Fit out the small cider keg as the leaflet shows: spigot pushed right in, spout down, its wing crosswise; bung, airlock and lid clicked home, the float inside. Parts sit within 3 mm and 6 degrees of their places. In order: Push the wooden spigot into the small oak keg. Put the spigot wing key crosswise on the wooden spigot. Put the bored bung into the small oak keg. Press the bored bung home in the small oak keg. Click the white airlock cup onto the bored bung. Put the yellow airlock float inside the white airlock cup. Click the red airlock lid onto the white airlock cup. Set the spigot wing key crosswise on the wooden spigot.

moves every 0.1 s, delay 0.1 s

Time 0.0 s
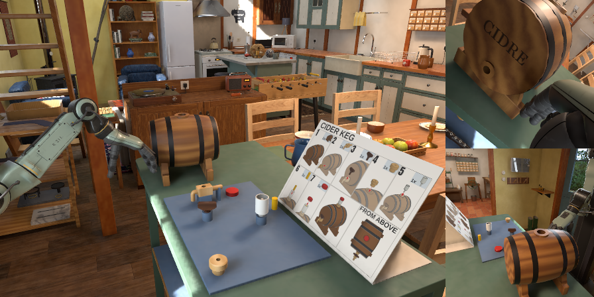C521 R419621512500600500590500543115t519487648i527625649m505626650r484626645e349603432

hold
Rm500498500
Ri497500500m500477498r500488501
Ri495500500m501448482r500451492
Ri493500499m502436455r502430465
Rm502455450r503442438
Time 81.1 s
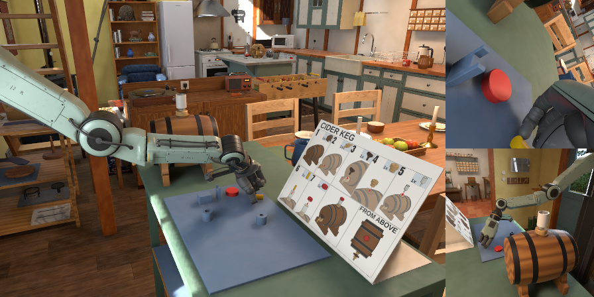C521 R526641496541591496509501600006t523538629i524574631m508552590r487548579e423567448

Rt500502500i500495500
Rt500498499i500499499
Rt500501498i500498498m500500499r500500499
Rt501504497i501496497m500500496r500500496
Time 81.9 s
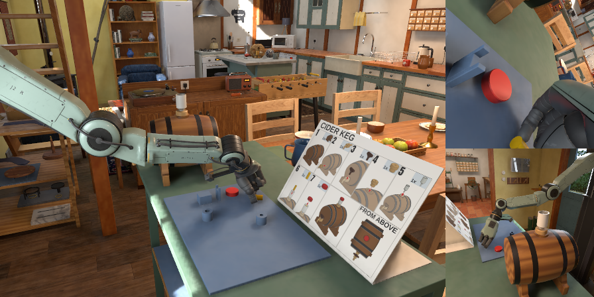C521 R526641496541591496509500600003t523539628i525570631m508552585r487548575e423567448

Rm500500496r500501497
Rm500500496r500501497
hold
Rm500500497r500501497
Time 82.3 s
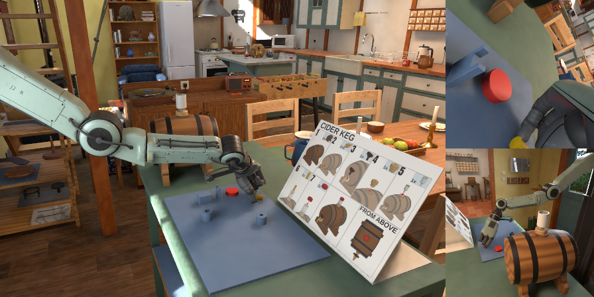C521 R526641496541591496509500600003t522539628i525570631m508553579r487549571e423567448

hold
Rm500501498
Rr499502499
R500500500
R500497500
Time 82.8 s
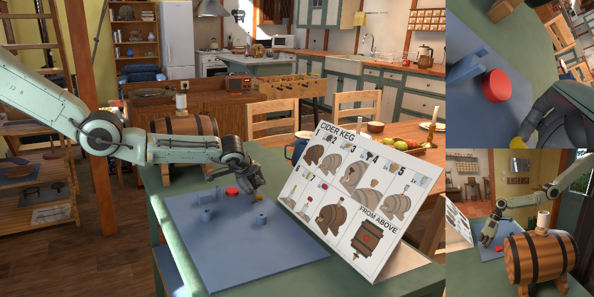C521 R526641496541591496509501600004t522539628i525570631m508553576r486551568e423567448

R500493500
R500488500
R499486500
R500483500
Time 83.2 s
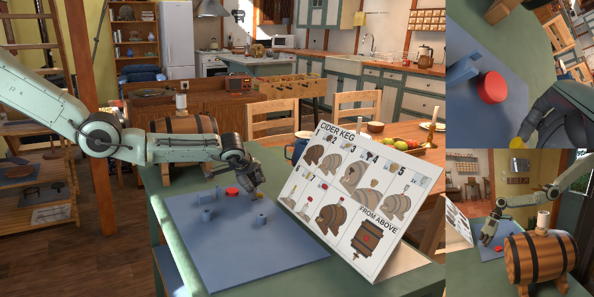C521 R526637496541591496509500600004t522539628i525570631m508554576r486552568e422569448

R500481500
R500487500
R500496500
hold
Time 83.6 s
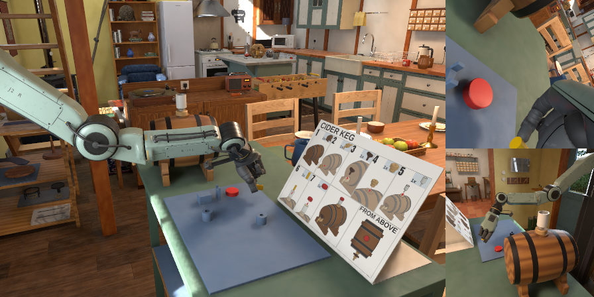C521 R526631496541591496509500600004t522539628i525570631m508554576r486552568e421569448

hold
hold
R499485502501501501500
R496469504501501503500
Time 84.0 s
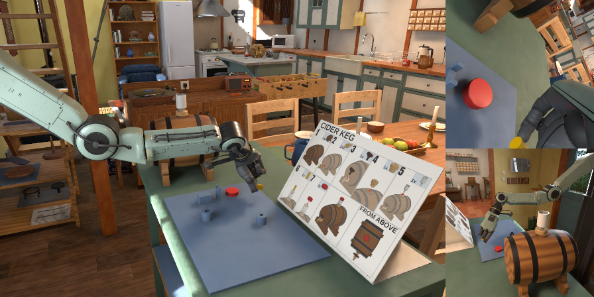C521 R526629497540592496509500600004t522539628i525570631m508554576r486552568e421570448

R490461509503502507500
R484461515505504511500
R480464519506505514500
R478467521506505516500
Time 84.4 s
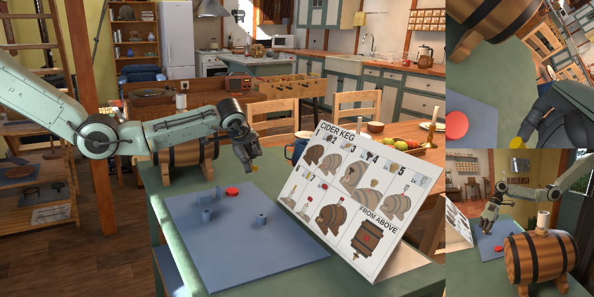C521 R519612503527596501515495599004t522539628i525570631m508553576r486552568e422569450

R478469521506505516500
R478470521507505516500
R478471521507505516500
R478470521507505516500
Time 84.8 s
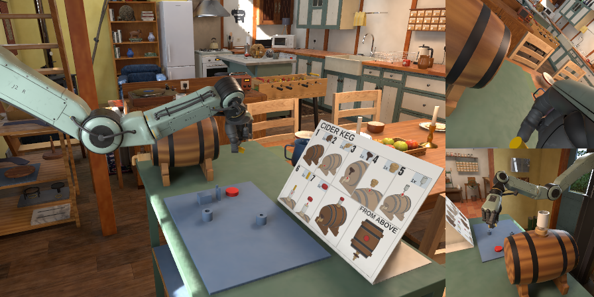C521 R508599512504599510524490596004t522539628i525570631m508553576r486552568e423566452

R477471521507505516500
R477472521507505517500
R478472521507505516500
R478472521507505516500
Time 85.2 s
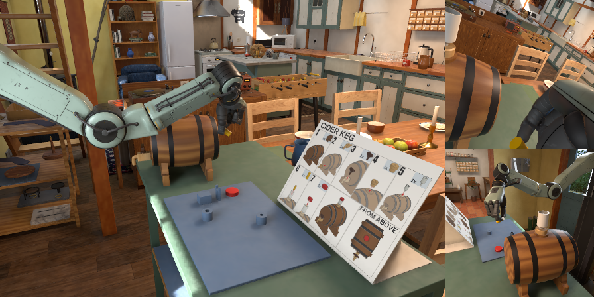C521 R497586522482596521535487593004t522539628i525570631m508554576r486552568e424564455

R477473520507505516500
R477474520507505516500
R477475520507505516500
R477476521507506516500
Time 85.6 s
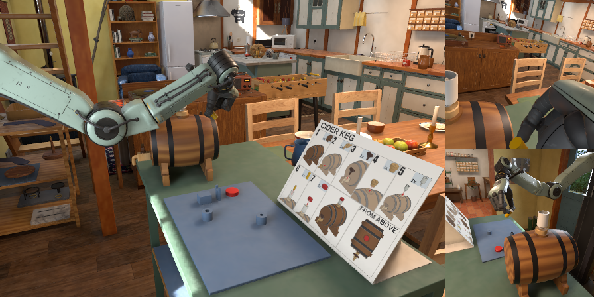C521 R487574532462587532546487588004t522539628i525570631m508554576r486552568e424563458

R477477521507505516500t501504499m500501499
R477477520507505515500
R478478520507505515500
R477481520507505516500
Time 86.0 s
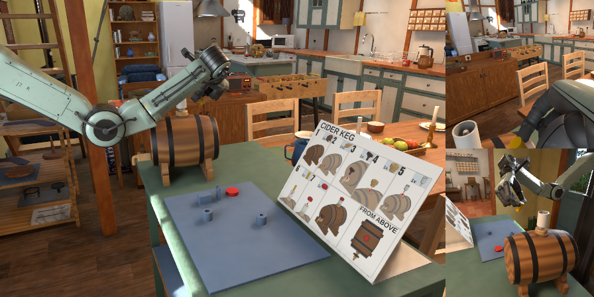C521 R476563542447572545556490582004t523539629i525570631m508554576r486552568e421566460

R476484520507505516500
R477487520507505515500
R477490520507505515500
R477494519507505515500
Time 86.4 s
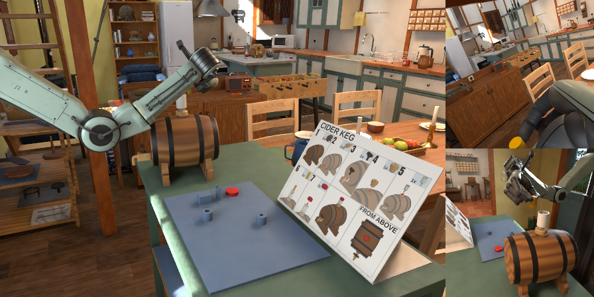C521 R465556551436553556564495577004t523539629i525570631m508554576r486552568e415571462

R482501515506504512500
R489507510504503507500
R495506504502502504500
hold
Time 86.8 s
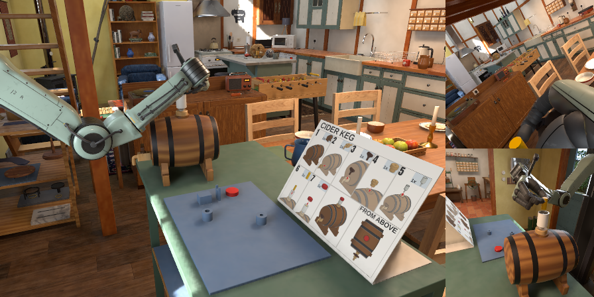C521 R459557556433542562568499574004t523539629i525570631m508554576r486552568e410575462

hold
hold
hold
R500502501
R500504501499500500500
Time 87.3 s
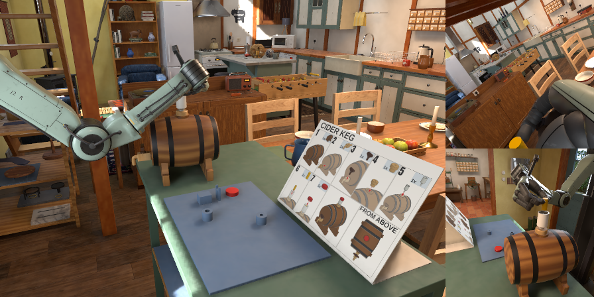C521 R459557556433541562568499574004t523539629i525570631m508554576r486552568e410576462

R500504500
R500503500
R500504500
R500504500
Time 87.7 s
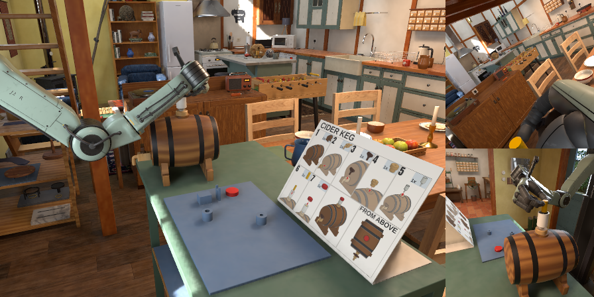C521 R459559556433542562568500574004t523539629i525570631m508554576r486552568e409576462

R500505500
R500505500
R500504500
R500504500
